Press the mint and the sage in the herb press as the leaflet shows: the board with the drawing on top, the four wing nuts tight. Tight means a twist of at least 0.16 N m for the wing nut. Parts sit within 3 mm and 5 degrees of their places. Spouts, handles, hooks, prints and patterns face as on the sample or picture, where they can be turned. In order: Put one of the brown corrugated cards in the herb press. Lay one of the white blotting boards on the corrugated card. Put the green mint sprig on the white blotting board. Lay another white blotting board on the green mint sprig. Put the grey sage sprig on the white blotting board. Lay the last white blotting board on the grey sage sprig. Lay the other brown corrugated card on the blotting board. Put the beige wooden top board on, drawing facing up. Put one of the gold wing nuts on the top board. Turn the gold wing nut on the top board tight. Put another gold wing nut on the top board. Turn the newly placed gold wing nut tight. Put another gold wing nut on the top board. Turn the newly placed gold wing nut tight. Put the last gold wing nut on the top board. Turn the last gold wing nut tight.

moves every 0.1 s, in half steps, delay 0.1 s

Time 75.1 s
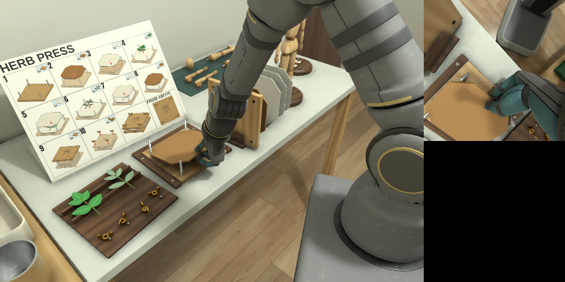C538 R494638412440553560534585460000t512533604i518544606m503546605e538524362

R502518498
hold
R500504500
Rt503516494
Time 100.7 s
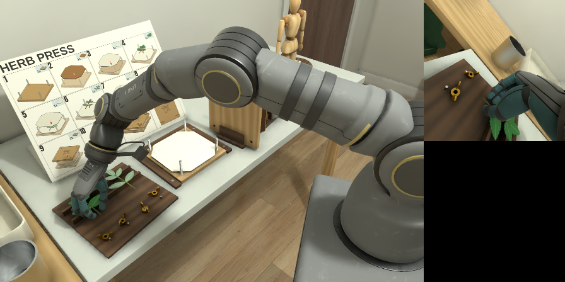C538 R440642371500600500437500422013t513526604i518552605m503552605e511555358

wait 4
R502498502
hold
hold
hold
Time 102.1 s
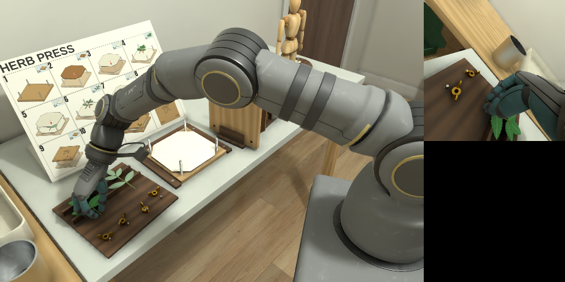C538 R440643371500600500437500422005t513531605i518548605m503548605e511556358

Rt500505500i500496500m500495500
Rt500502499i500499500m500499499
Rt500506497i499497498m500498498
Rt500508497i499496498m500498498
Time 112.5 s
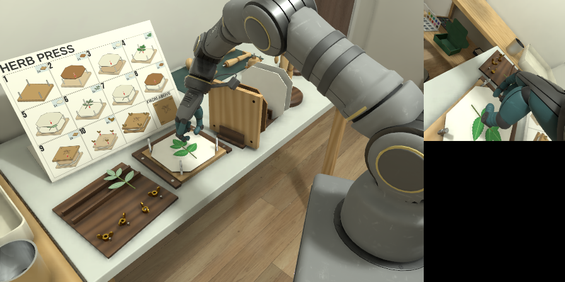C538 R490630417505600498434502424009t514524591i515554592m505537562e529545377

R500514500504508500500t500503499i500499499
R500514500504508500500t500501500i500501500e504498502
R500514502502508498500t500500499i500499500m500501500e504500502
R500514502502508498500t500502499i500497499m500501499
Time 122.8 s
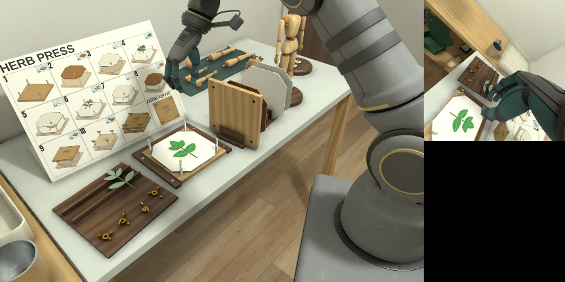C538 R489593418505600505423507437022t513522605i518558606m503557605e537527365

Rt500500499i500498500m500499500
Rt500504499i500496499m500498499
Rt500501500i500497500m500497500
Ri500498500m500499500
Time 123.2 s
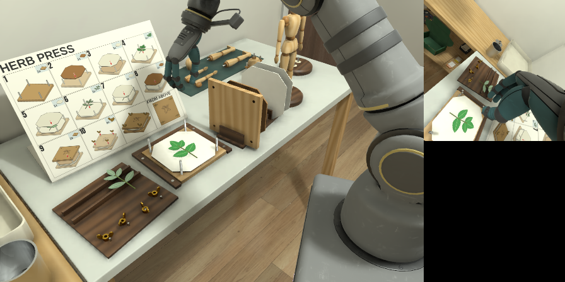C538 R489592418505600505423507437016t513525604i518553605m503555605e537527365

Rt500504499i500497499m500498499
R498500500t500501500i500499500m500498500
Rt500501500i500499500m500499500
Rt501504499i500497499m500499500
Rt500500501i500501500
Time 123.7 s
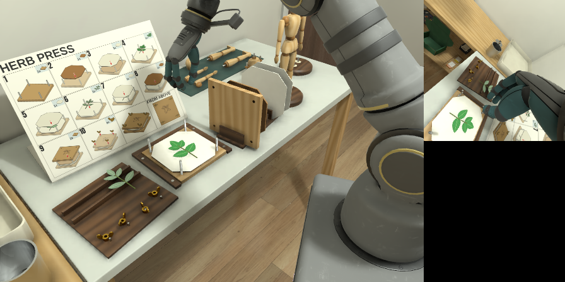C538 R489593418505600505423507437012t513527604i518551605m503553605e537527365

Rt500501500i500499500
Rt500503499i500498500m500498500
R500500502500502500500t500499500i500502500m500500501
R496502502502504500500e508496503
R490506505504506502500i500503501
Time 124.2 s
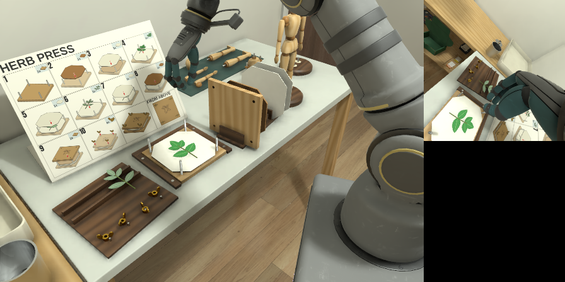C538 R489593418505600505423507437009t513529604i518550605m503552605e536527365

R479508506510510505500
R469510509513516509500
R461512511517522511500e507488489
R454514516519526512500e509486487
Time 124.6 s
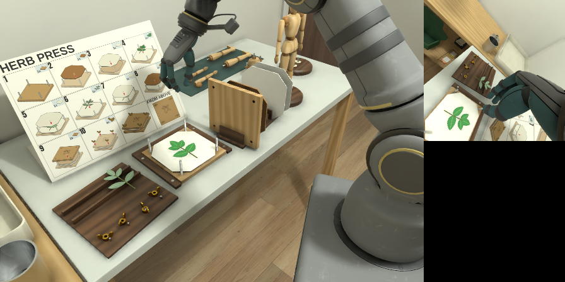C538 R485594419503600509418508443012t513527604i518552606m503552606e537526365

R448514518523532514500e511484485
R442512519527538516500e510482481
R442510519529542518500e512480477
R442504519532546521500e514480473
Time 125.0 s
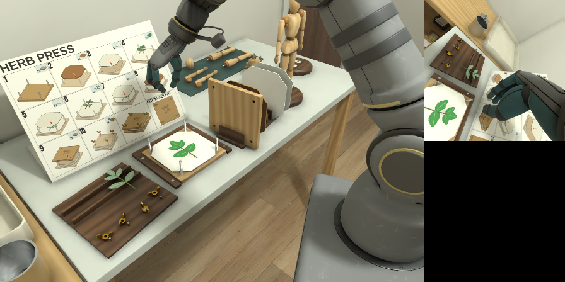C538 R477597422498598522409507460012t513527604i518552606m503552606e539524363

R446498518534550523500e516478471
R452492516536554523500e519478469
R463484515536558525500e520478472
R474478518536564529500e520480476
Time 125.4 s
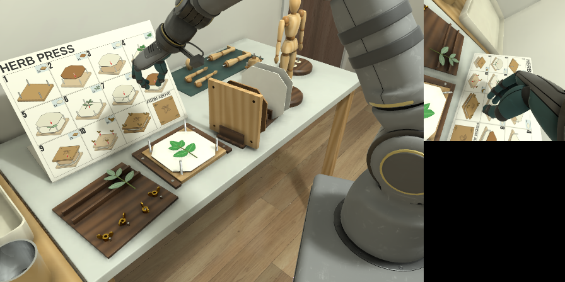C538 R468596426495591541401501488012t513527604i518552606m503552606e541520358

R490470527533570533500e519484484
R508466545531580537500e518490500
R534468575521594542500e516502523
R563478606508606547500e516514551
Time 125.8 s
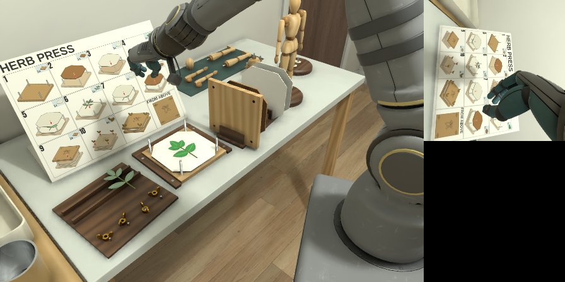C538 R466591431499582558405481526012t513527604i518552606m503552606e544518355

R592492624494612550500e522526574
R616504626482614549500e531532585
R631512615474612548500e543534586
R642518596468608547500e553534581
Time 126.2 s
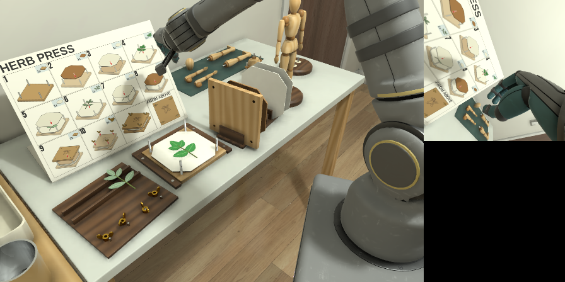C538 R481590450511585551446462575012t513527604i518552606m503552606e547521365

R648520577466604545500e564534572
R648518558464598541500e569534562
R647518544465590535500e574534554
R642520534467580529500e572534548
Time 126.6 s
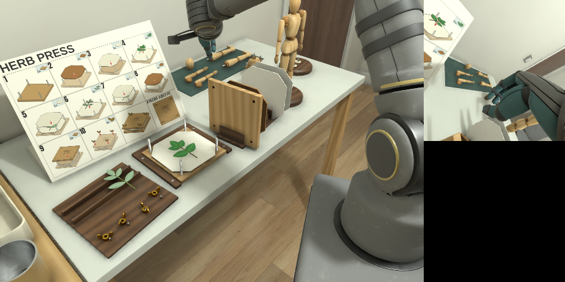C538 R505594462511596526506473596012t513527604i518552606m503552606e557526377

R638524528470572524500e571534540
R630526525474562520500e565534534
R617526520481552514500e560532527
R599522514485542511500e550528520
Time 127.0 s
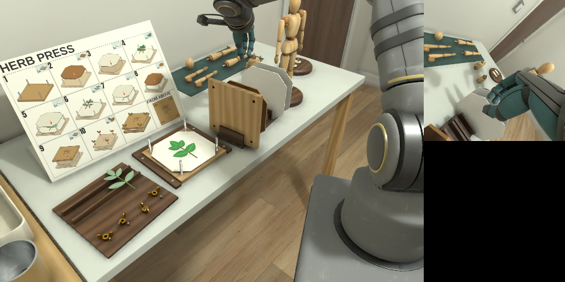C538 R527598466503600507546493588012t513527604i518552606m503552606e568532385

R576516508489532507500e537520515
R550510506494520503500e523514508
hold
R508502501498504500500
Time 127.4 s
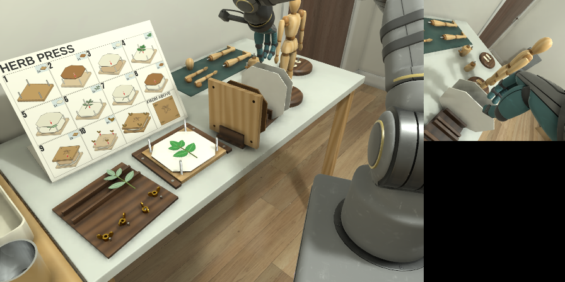C538 R539601467500600500561500579012t513527604i518552606m503552606e575535387

R502500500
hold
hold
R498504500
R498508500
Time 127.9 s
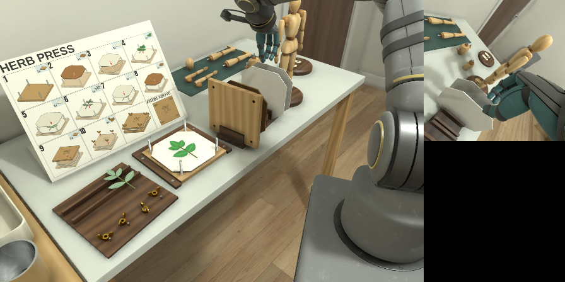C538 R540601467500600500562500578012t513527604i518552606m503552606e576536387

R498518500
R500526500
R500534500
R500538500
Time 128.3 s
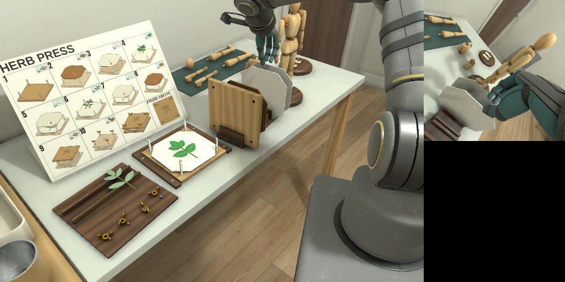C538 R540603467500600500562500578012t513527604i518552606m503552606e576537388

R498538500
R498532500
R498524500
R500516500
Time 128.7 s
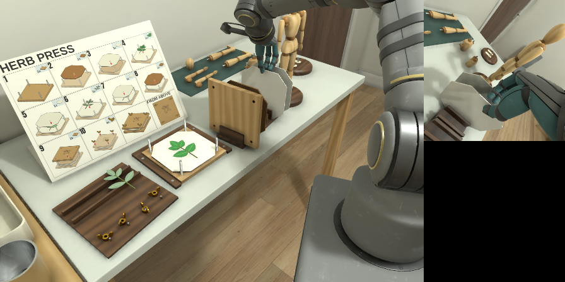C538 R540609467500600500562500579012t513527604i518552606m503552606e575538389

hold
hold
hold
hold
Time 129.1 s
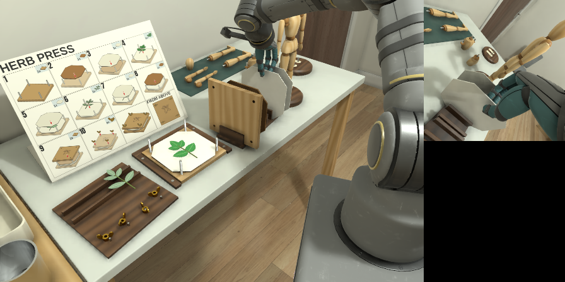C538 R540611467500600500562500579012t513527604i518552606m503552606e575539390

Rt500504501i500494500m500494500
hold
Rt500505500i500493499m500494499
Rt500506499i500493499m500494499
Rt500506500i500495500
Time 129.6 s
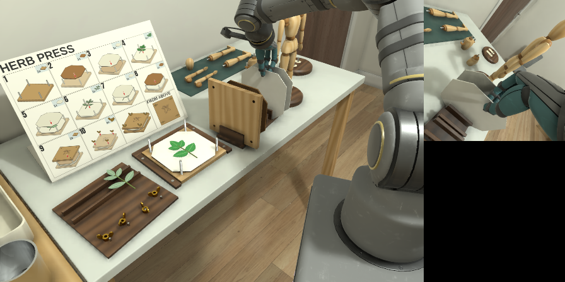C538 R540611467500600500562500579002t513531605i518546605m503546605e575539390

Rt500504499i500499500m500499500
Rt501509496i499496497m501499498
R498500500t502515493i499491495m501496497
Rt502516493i499491494
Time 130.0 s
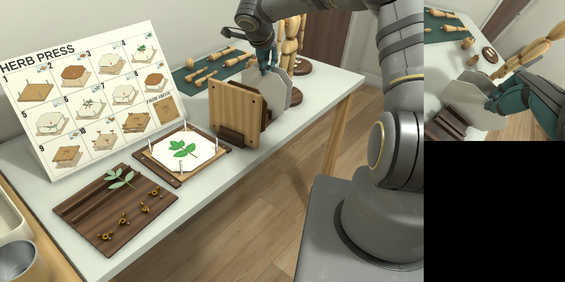C538 R540611467500600500562500579000t513534604i517544606m503545605e575539390

Ri500490495m500495498
hold
hold
R500492500i498490496
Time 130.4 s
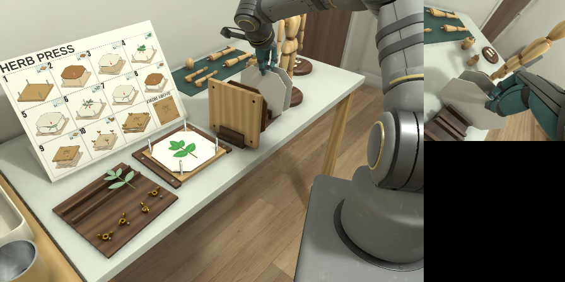C538 R540611467500600500562500579000t513535604i519544605m503544605e575539390

R500482500
R498464500e506490495
R498446498500496498500e507482489
R493424491500486494500e506472480
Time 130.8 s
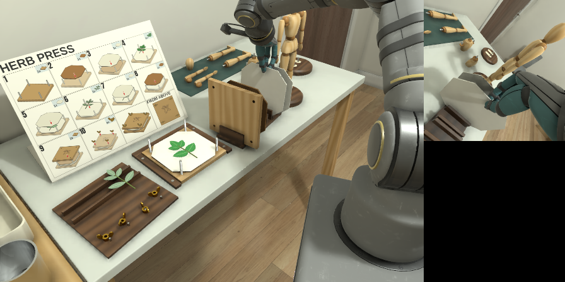C538 R540608467500600500562500579000t513535604i518544605m503544605e575538389

R488408481499472486500e505460468
R477390466496452476500e506448456
R470380453493432465500
R462380445491418459500
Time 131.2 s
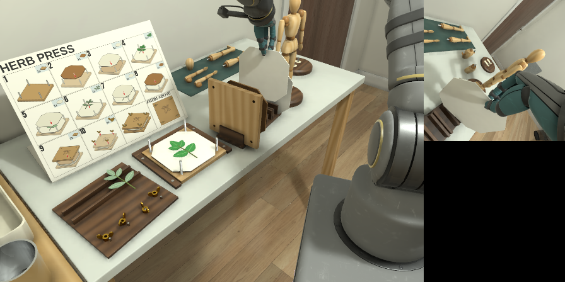C538 R538593464509600500547496588000t513535604i518544605m503544605e576533385

R461388439492412455500
R459408436490410453500e509452441
R457430434490410451500e512462447
R455454434490410451500e514470455
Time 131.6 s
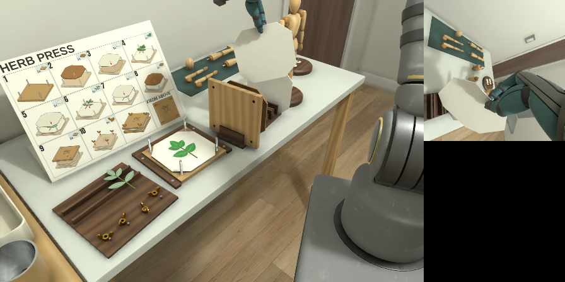C538 R532575454532595505499495600000t513535604i518544605m503544605e577522374

R453472434492410451500e513476459
R454488432492412449500e513480463
R455498432494412449500e513486469
R455506434494412447500e514490477
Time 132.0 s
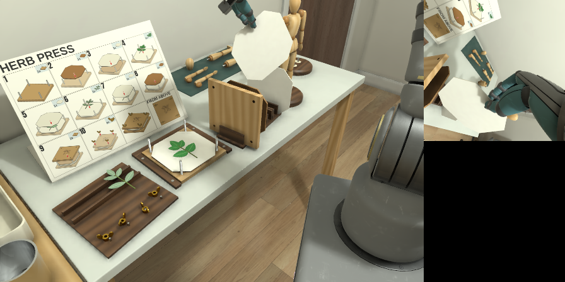C538 R526570444551583523450507587000t513535604i518544605m503544605e580518367

R457510436496412448500t501514495e515494483
R457514438499414446500e515498491
R457518438501414446500e516502497
R457522438502414446500e518506503
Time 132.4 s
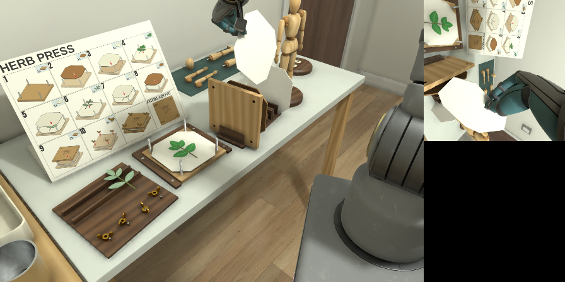C538 R519571434556567548420528554000t513535604i518544605m503544605e582517364

R457526438504412448500
R457528440504412448500
R457530442506412448500
R458532444506412448500
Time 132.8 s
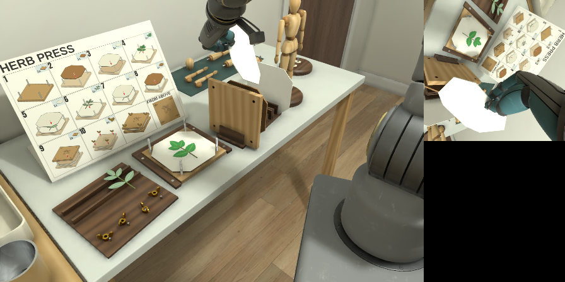C538 R511575425543551575416552513000t513535604i518544605m503544605e585518365

R460534447508412451500
R460534449510410451500
R462534453512410451500
R465538457512410451500
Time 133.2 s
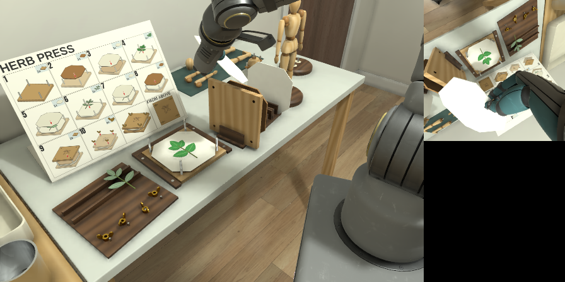C538 R504580417513538592437574478000t513535604i518544605m503544605e586520368

R469544465510412451500
R472556474508412451500
R475568484506412450500
R482586495504410450500
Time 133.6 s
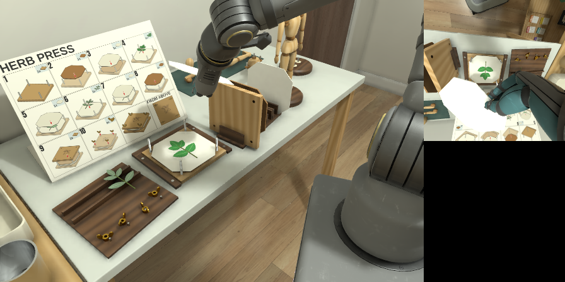C538 R498587411476534591476589460000t513535604i518544605m503544605e587523372

R490598505500412452500e493552560
R495602512496420455500e491558561
R497594516495432461500e487556555
R499574514495448469500
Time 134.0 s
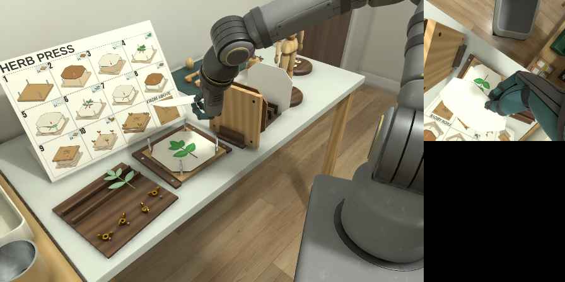C538 R495603411447544572519589459000t513535604i518544605m503544605e586530381

R499552510496464478500
R501530506
hold
R500504500
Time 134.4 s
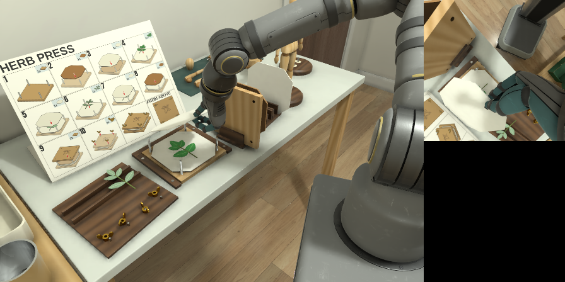C538 R495612413440553560537585463000t513535604i518544605m503544605e584536386

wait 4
R498498502
hold
hold
R498498500
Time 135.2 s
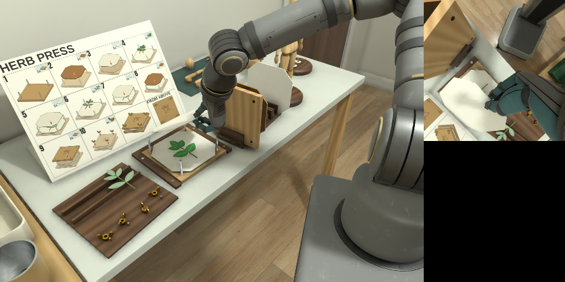C538 R495612413440553560538585463000t513535604i518544605m503544605e583536387

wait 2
R498506502
R498514502500498500500
R496530502
R494544503500496500500
